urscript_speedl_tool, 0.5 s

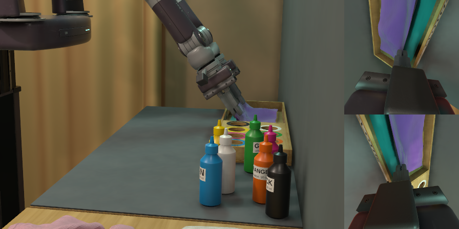R 180 290 1385, 56 82 -10, 81 -57 -14, 2. L 209 289 1540, 56 82 -10, -81 57 14, 2. Base. Camera 337, 0 21 98, 100 -1 0

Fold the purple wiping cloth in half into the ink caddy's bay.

speedl(in_tool([-0.001, 0.005, 0.000, 0.00, 0.00, 0.00]), a=5) # right
rq_move(216) # right
speedl(in_tool([-0.001, -0.005, -0.001, 0.00, 0.00, 0.00]), a=5) # left
rq_move(216) # left
set_base([0.000, 0.000, 0.000])
